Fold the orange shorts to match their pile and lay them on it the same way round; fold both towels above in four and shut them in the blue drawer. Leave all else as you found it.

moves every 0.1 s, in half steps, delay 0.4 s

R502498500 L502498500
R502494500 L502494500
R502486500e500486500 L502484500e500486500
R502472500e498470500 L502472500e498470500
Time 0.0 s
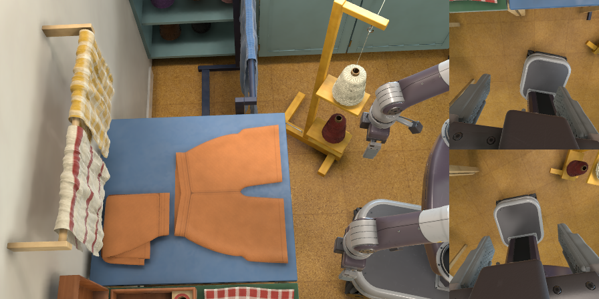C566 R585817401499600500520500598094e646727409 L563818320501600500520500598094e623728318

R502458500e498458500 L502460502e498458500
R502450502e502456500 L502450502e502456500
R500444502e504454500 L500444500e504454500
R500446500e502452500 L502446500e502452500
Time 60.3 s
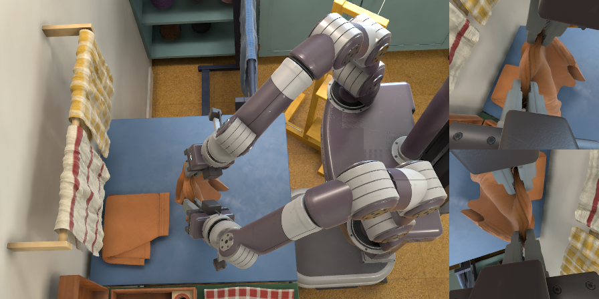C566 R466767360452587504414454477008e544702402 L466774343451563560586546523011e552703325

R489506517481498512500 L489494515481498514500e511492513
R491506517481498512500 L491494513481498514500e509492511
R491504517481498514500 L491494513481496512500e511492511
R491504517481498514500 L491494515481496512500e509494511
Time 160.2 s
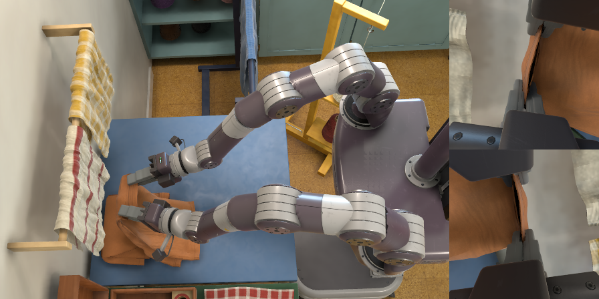C566 R418808369406528479470405509006e519742395 L417806348409532528530595491007e516736327

R470498503498502500500 L469496495
R482498504 L482496498
hold
L504494498
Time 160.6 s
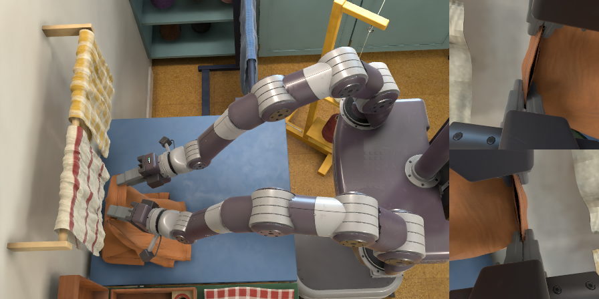C566 R411807368406528479469405510006e516745395 L409806348410532528530595490007e513740326

hold
hold
hold
R490498505500502500500 L490494497
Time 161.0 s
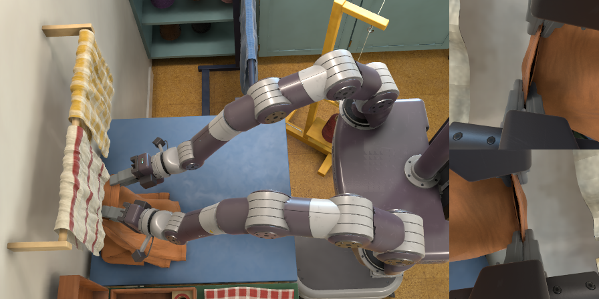C566 R407807368406528479470405510006e514747395 L406806348410532528530595490007e511742326

R480494504498504500500 L480490498498502502500
R476494504498504502500 L476490498
R476494504 L476490498498502502500
R476494504498502502500 L476488496498502502500
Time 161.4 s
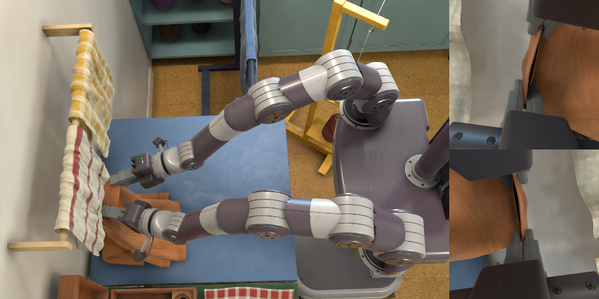C566 R407807368406528479470405510006e514747395 L406805348410532528530595490007e511742326

R476492504 L476488496498502504500
R476492504498504502500 L476488496498502504500
R476494504498504502500 L476488498498502502500
R476492502498504502500 L476488496498502502500
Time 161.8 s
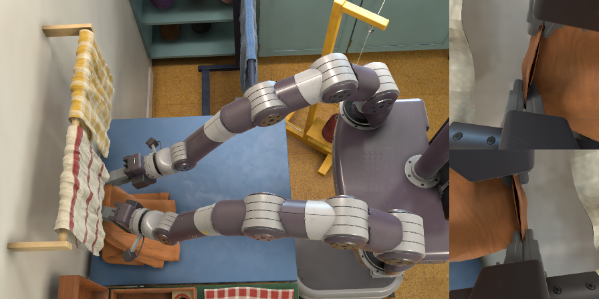C566 R401806368405526481471405512006e512750395 L400804348410532529529595488007e509746326

R478492504 L478490496498502502500
R486496503 L488492497
hold
hold
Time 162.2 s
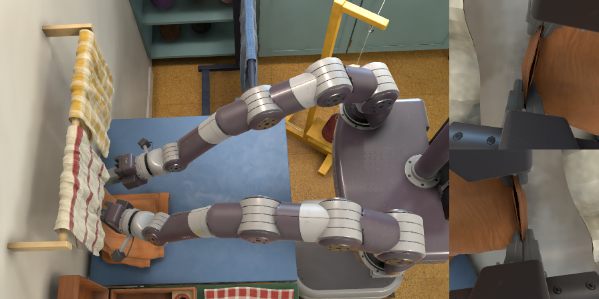C566 R396804368405524482473405513006e509754394 L394802348409530530527595486007e507750325

L504496498
R504498504498502500500
R502500504
R502500504
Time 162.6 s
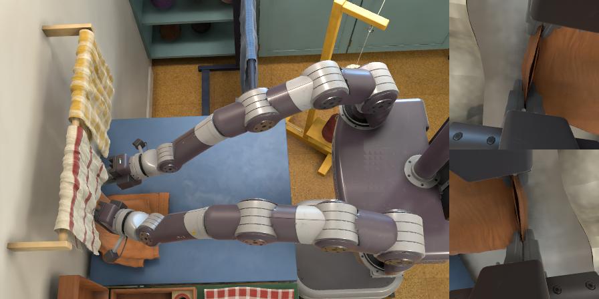C566 R393804368405524482473405514006e508757394 L391801348409530530527595486007e505753325

hold
hold
R504510504502498502500 L506508497502498502500
R504520504504496502500 L506520495504496504500
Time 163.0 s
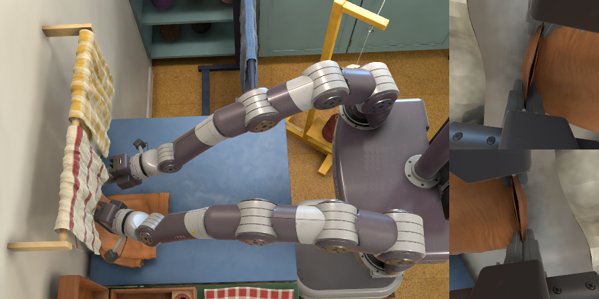C566 R393804368404524483474405515006e508757394 L391801348409530530526595486007e505753325

R504528504504496502500 L506528495504496504500
R504528504504496504500 L508528497504496504500
R504528504506496503500 L512530497504496504500
R507528505 L514528497504496504500
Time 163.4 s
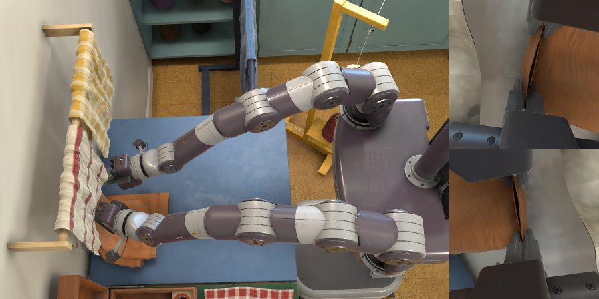C566 R393805368404523482474404513006e508758394 L391803348409529530526596487007e505754325

R514530505504498500500 L518530496504496500500
R522532504504496498500 L526534496504496498500
R530534503 L534534497504496498500
R539534505504498498500 L542534498504496498500
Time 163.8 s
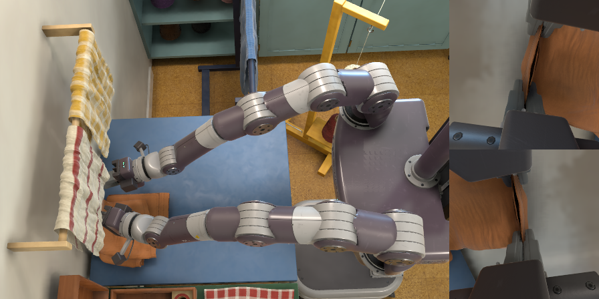C566 R393811368405522479476403509006e507763395 L392809347408526528524597491007e505759325

R543534504504498496500 L546534498504496496500
R543532504504498496500 L546534498
R541532504504498496500 L542534496502498496500
R538532503503498494500 L540534496503498494500
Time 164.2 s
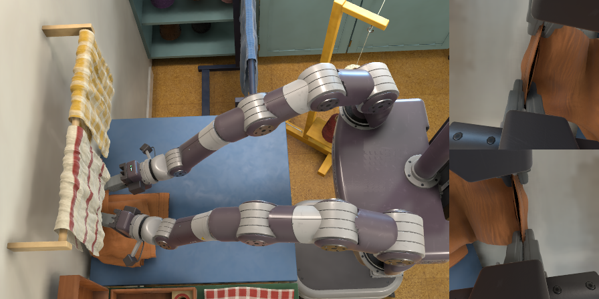C566 R398818368405523478475403506006e508764395 L397817347407526526525597494007e506760326

R538530503501498492500 L540530496503498492500
R538530503501498492500 L542530496503496492500
R539528505501498492500 L540528498501496494500
R539528505503498492500 L540530498501498492500
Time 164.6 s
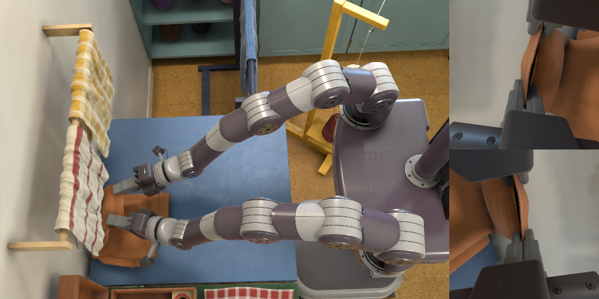C566 R406825368407527476472404503006e510763395 L406824347407528525528596496007e508759327

R536526503503498492500 L538528499503498492500
R534526503503498492500 L536526497503498494500
R534524503501498494500 L536524497501498494500
R532522503501500494500 L534522499499498494500
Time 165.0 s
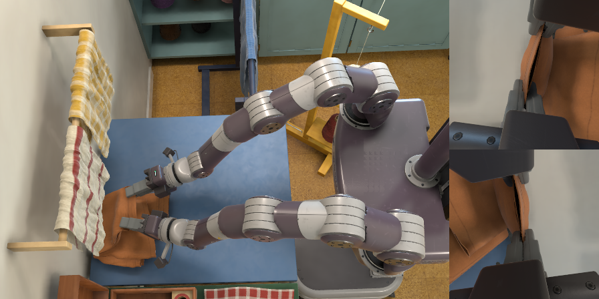C566 R414831368409532475466406502006e512761395 L414831347408533523533594499007e509758328

R532522503501500494500 L534524499499500494500
R532522503499500494500 L534522499501500494500
R530520503499500494500 L532520499501498494500
R530520503499500494500 L530520499499498494500
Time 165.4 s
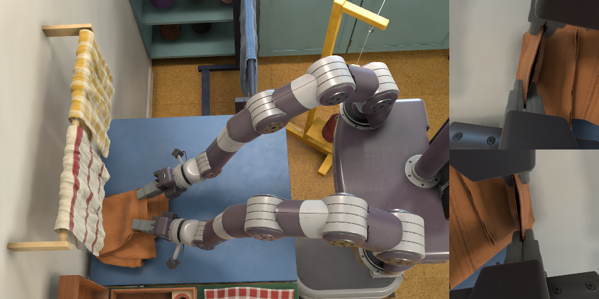C566 R421837368411537474462408499006e513760395 L421836347410537522538593501007e511758328

R528520503499500494500 L530518499499500494500
R528518503501498494500 L530518499501500492500
R528518503501498494500 L528516499501498494500
R524516504499500494500 L526514500499498494500
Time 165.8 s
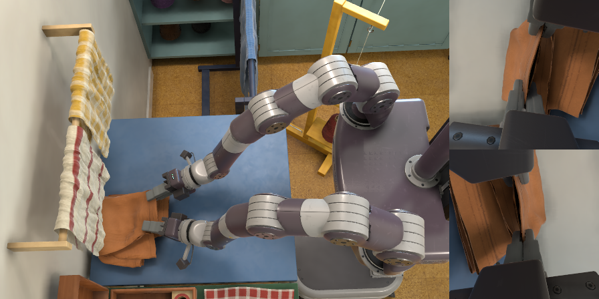C566 R427841368413541474458409499006e514760394 L427841348411540522542591501007e512758329

R516510505 L518510498500500496500
hold
L506500497
hold
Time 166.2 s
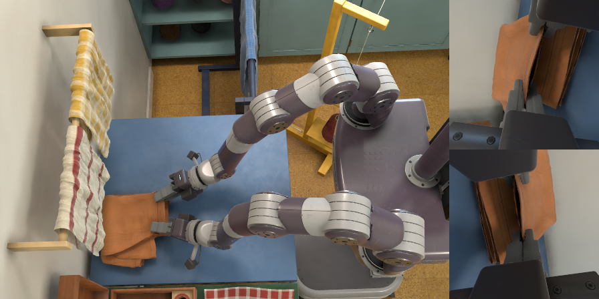C566 R432845368415544473454411499006e515760394 L432845348413544521546589502007e512757330

R504500504
hold
hold
R504500504502500498521 L504498498500500498519
R505498506501500494500 L502496500500500496500
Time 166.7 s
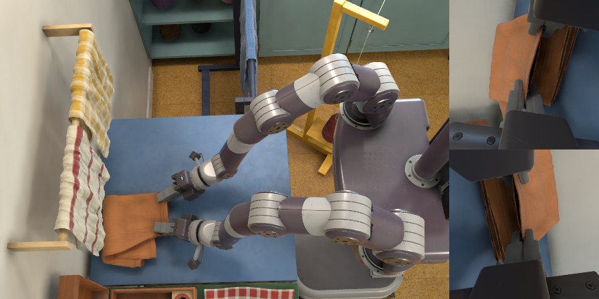C566 R433846368415545473454411499006e516760394 L434846348413545521547588501007e513757330

R503492506501500492500 L502492502501500492500
R500490504499500492500 L502490504501500490500
R502490504499500492500 L502490504499500492500
L502492502500500496500
R502494502500500498500
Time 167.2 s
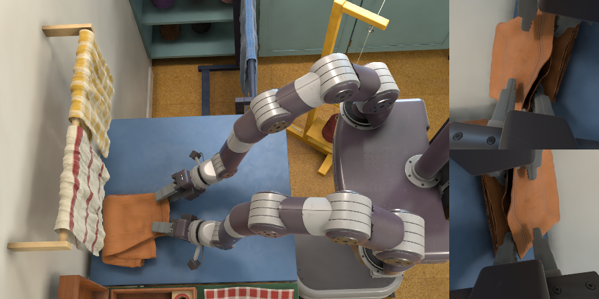C566 R433846369416547473452412498027e516759394 L434846347414546521548588501026e513757330

hold
hold
hold
R508498499500500498500 L510496501500500496500
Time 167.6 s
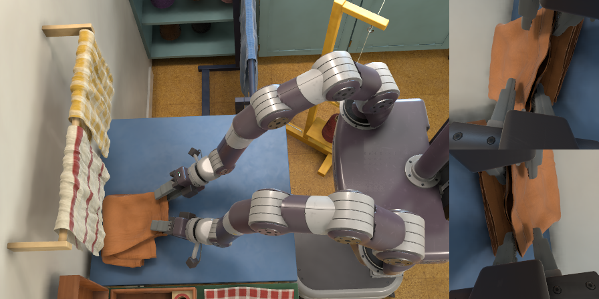C566 R433844370418551473448415498027e516756395 L434844348417551521552585502026e513753330

R516496501501500494500 L516496501499500494500
R522494502501500494500 L522494498501500494500
R524492504499500494500 L524494498501500494500
R525492506499500494500 L526492496499500494500
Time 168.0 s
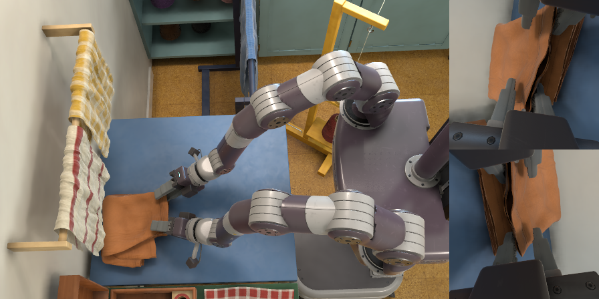C566 R433844370419551473447415498027e516756395 L434844348417551521553585502026e513753330

R525490508499500494500 L526490496499500494500
R527486508 L528486495
R531482507 L530482493
R533476509 L533478491
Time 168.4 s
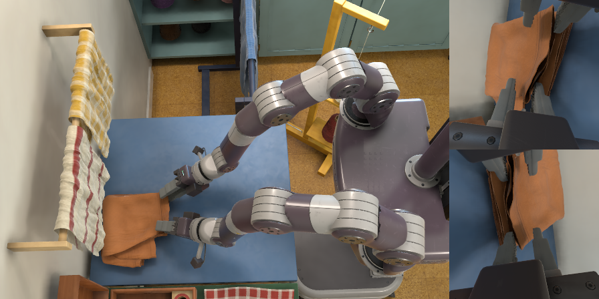C566 R438843370421555473443418498027e517752395 L438843348419555521557582502026e514750330

R535472511 L535472491
R537470513 L539470490
R537470513 L537470491
R523480508 L524480494
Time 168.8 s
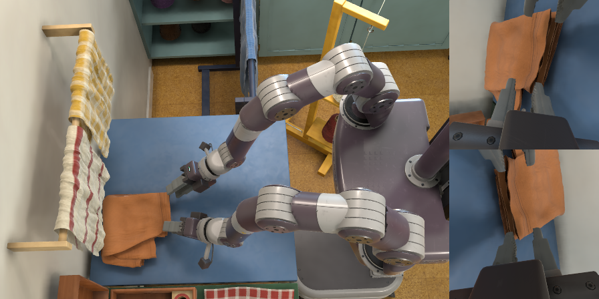C566 R444840372422557473441419498027e519747396 L444840346421557521559581502026e516745329

R508492503 L508492497
hold
hold
hold
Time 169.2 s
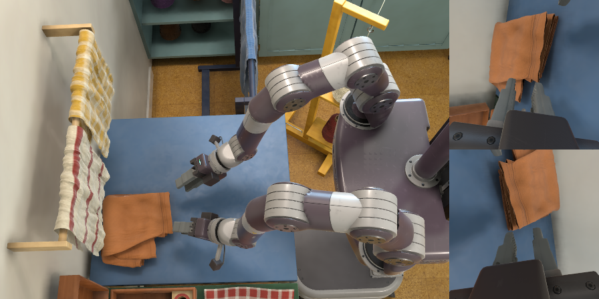C566 R451834375422557473441419498027e524740398 L452834344421557521559581502026e520737328

hold
L502496500
R502496500 L502496500
L502496500
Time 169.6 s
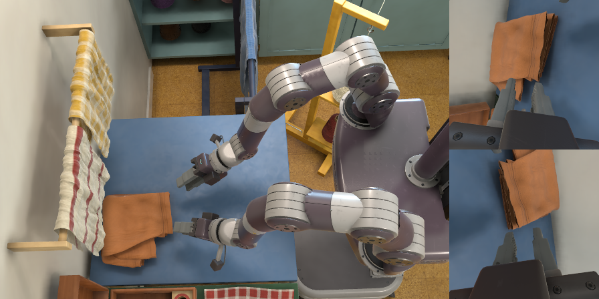C566 R451834375422557473441419498027e524739398 L452834344421557521559581502026e521737328

R502498500
hold
hold
R504492500500500504534 L504492496500500504534
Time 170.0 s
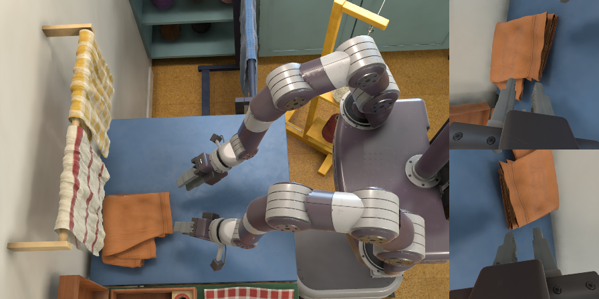C566 R451834375422557473441419498027e524739398 L452834344421557521559581502026e521736328

R506486499501500508500 L505488490499498508500
R506484497499498512500 L507484485497496510500
R506482497499498514500 L507482485497496512500
R504478500499498516500 L506478481497496516500
R504474498498498518500 L506474479498496518500
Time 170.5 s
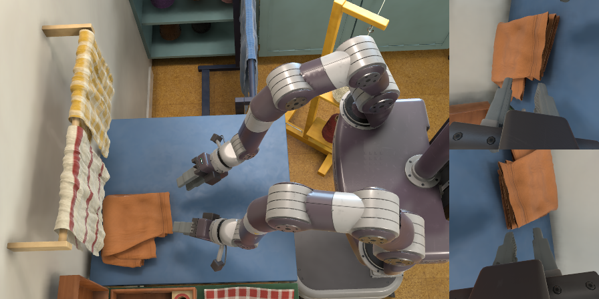C566 R452833375421555473443418498042e525738398 L452833343419555521557582502050e521736327

R506470497498498520500 L508470475498494522500
R504464496498498524500 L506464473496494526500
R502460496499496530500 L503460470495492529500
R500456496497496532500 L501458470497492530500
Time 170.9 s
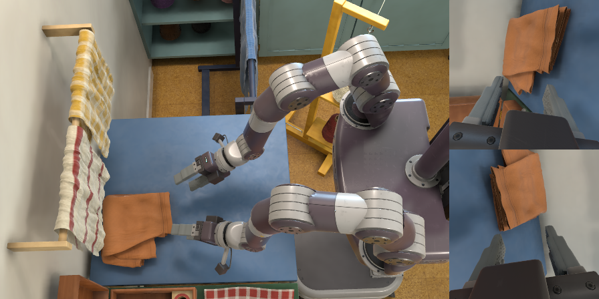C566 R452829375416547471452412498061e526738398 L454829339414547518548587502060e523736327

R500454496497496532500 L497454470497492534500
R498450496499496534500 L493450470497490536500
R493450495499498536500 L491450471499490536500
R490450495499498536500 L490448473499492536500
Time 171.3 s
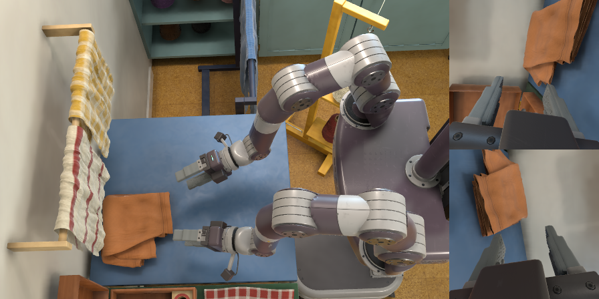C566 R453822374410529469469405498061e527740398 L454822333406531512531595501060e524737325

R486452495499496536500 L488452477499494536500
R484454495499496534500 L486452479501494534500
R484458495499498530500 L486456481501494530500
R483462493499498528500 L487460485501494528500
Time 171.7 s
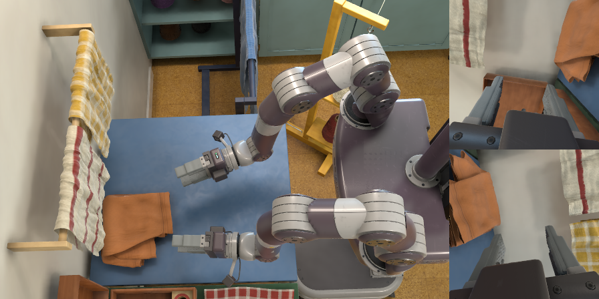C566 R452811372406506467494400499061e528743398 L452812327400506506506600501060e524741323

R483466493498498524500 L487466487500494526500
R486470497500498520500 L487470491500496522500
R488474497499498516500 L487474493499496516500
R492478497499498514500 L490478495499496514500
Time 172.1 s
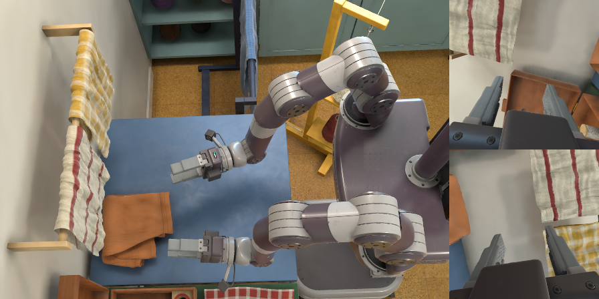C566 R448802371408483465518402500061e526748399 L449802323402482501482598500060e522745321

R492482499499500512500 L492480497499498512500
R492486501501500510500 L496486496501498510500
R496490500501500506500 L498492498501498506500
L500496500
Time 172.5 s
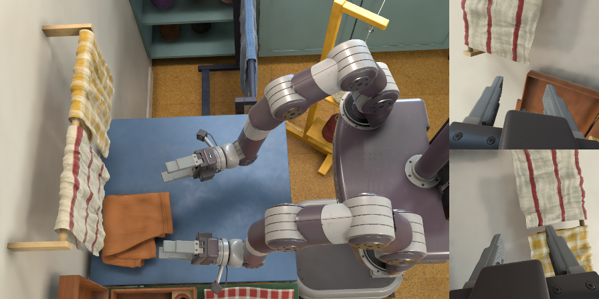C566 R444796370412470463532405501061e524751399 L446796321405468498468595499060e521749321

hold
hold
R496494500500500504500 L494494501500500504500
R488490499499500510500 L486490501499500510500
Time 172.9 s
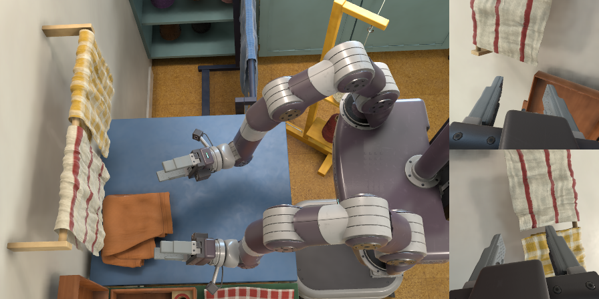C566 R443794370414465463537407501061e523753399 L444794320407462497463593499060e520751321

R478486498499500514500 L476488502499500514500
R470482499499500516500 L466484503499500516500
R458480498500500522500 L454482502500500522500
R447476497500500526500 L444480503498500526500
R434478498499500528500 L432482502499500528500
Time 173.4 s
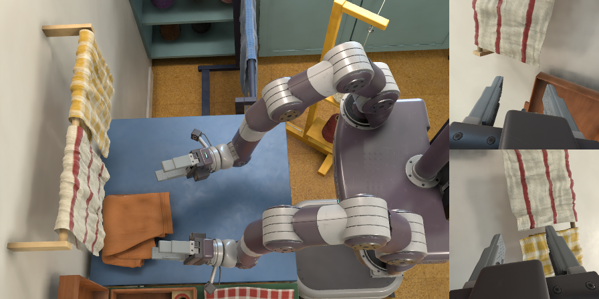C566 R442793370415462463540409501061e522755399 L443793320409459497459591499060e519753321

R426480499499500528500 L424484501499500528500
R422486499500500526500 L422486501500500524500
R426486499500500520500 L428488500500500520500
R440482499499500512500 L440484499499500512500
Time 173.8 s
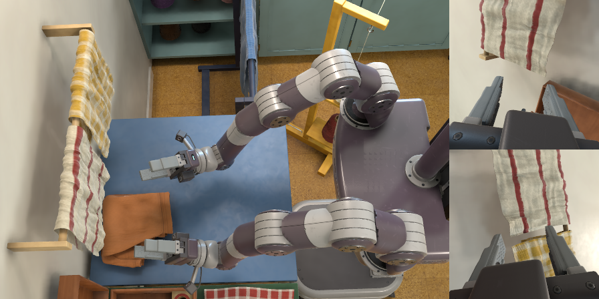C566 R432789369422449463554416502061e517763399 L432790320416445497445584498060e514762321

R455478496 L454480498
R469476493 L468476499
R479480494 L478478498
R490488497 L490486499
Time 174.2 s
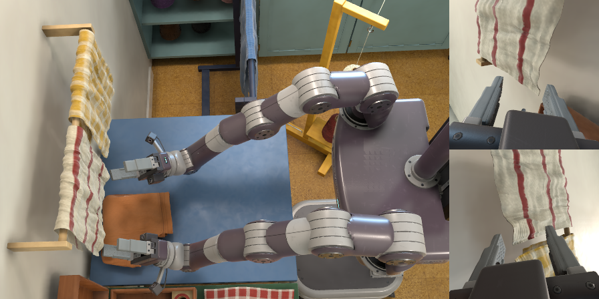C566 R415785368434434464570428503061e509783400 L415787320429430498430572498060e509782320

hold
R502496500
hold
hold
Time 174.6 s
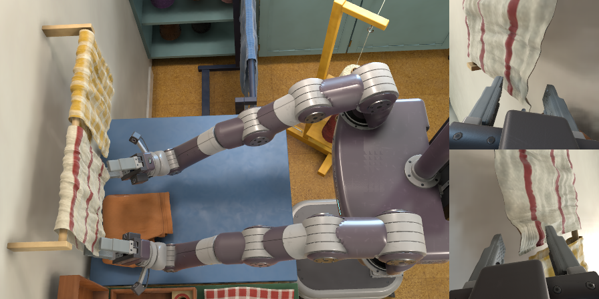C566 R407781367436433464571430503061e506791400 L407782320430429498429570498060e507790320

R504498502500500500495 L502498500500500500495
hold
R504496502500500500495 L504496500500500500495
hold
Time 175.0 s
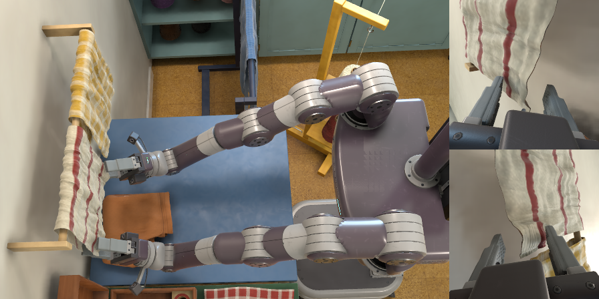C566 R406781367435433464571429503061e506791400 L406782320430429498429571498060e507790320

R506496499500500500495 L506496501500500500495
L504498502
R504498502500500500495 L504498502500500500495
hold
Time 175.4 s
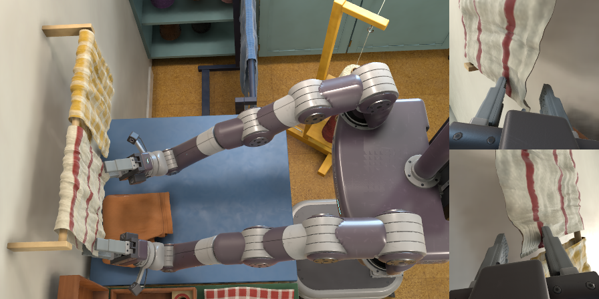C566 R406781367435433464571429503051e506791400 L406782320429429498429571498050e507790320

R504496502500500500495 L504496500500500500495
hold
R504496500500500500495 L504496500500500500495
hold
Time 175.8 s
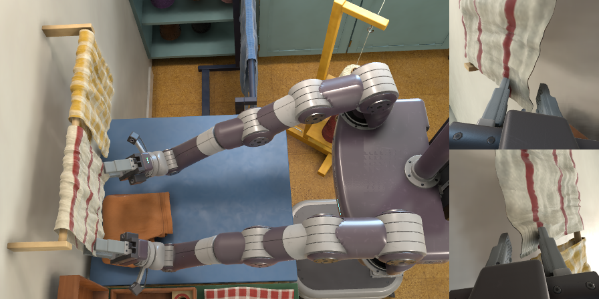C566 R406781367435433464571429503041e506791400 L406782320429429498429571498040e507790320

R504498502500500500495 L504498502500500500495
hold
R506496501500500500495 L504496502500500500495
hold
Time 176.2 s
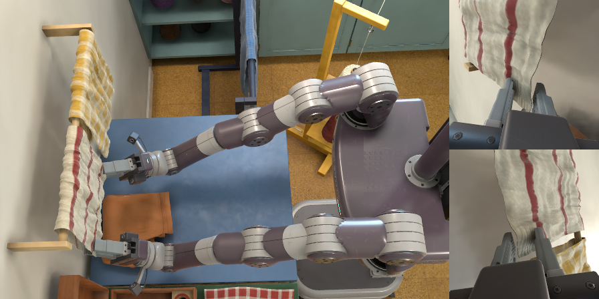C566 R406781367435434464571429503031e506791400 L406782320429429498429571498030e507790320

R504496500500500500495 L504496500500500500495
hold
R504498502500500500495 L504498500500500500495
hold
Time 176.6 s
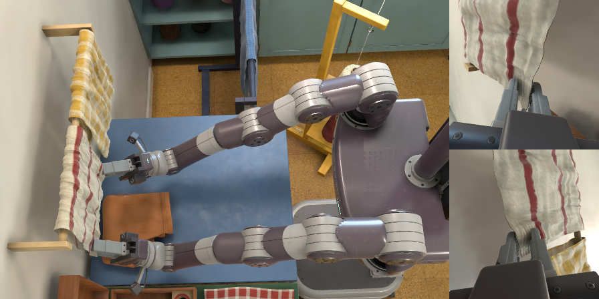C566 R406781367435434464571429503021e506791400 L406782320429429498429571498020e507790320

R504496502500500500497 L506496501500500502497
hold
R506498501500500500497 L504496500500500500497
L504496500
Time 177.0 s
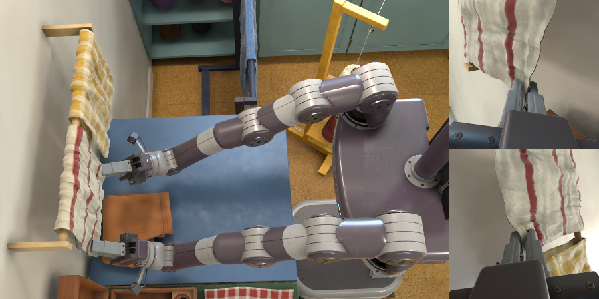C566 R406781367435434464570429503011e506791400 L406782320429429498430571498010e507790320

R504496502
hold
hold
R504498500500500500504 L504496502500500500504
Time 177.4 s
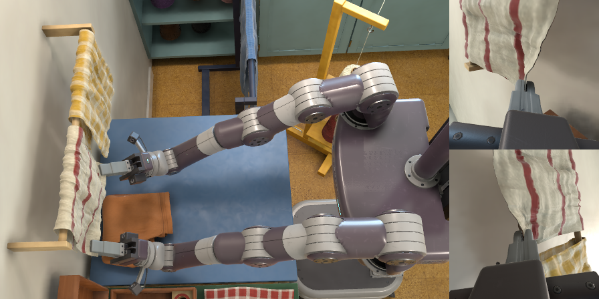C566 R406781367435434464570429503002e506790400 L406782320429429498429571498002e507790320

hold
hold
L504498500
hold
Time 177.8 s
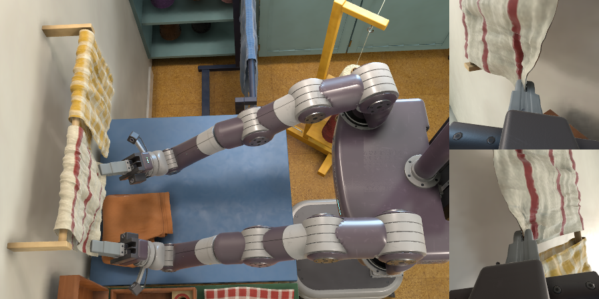C566 R406781367435434464570429503002e506790400 L406782320429429498429571498002e507790320

hold
hold
hold
hold
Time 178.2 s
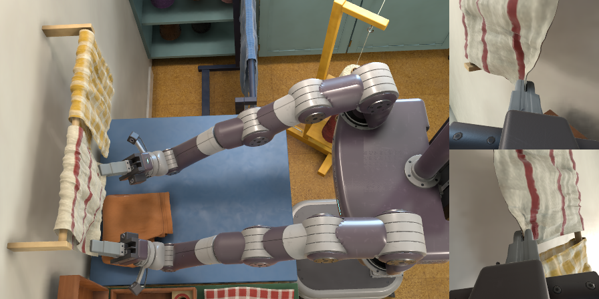C566 R406781367435434464570429503002e506791400 L406782320429429498429571498002e507790320

R506496501
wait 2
R504496502
hold
R506496501 L506496501
R514496501500500498500 L514496501500500496500
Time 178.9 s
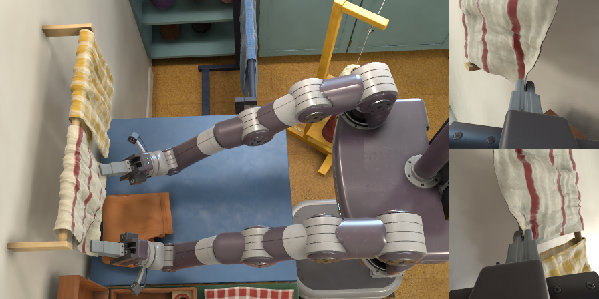C566 R406781367435434464570429503002e506790400 L406782320429429498429571498002e507790320

R524496502499500492500 L526496500499500492500
R532496503501500490500 L536490499501500490500
R536494503501500488500 L540488500501500488500
R542492502501500484500 L546488502501500484500
R549490504500500480500 L552486501500500482500
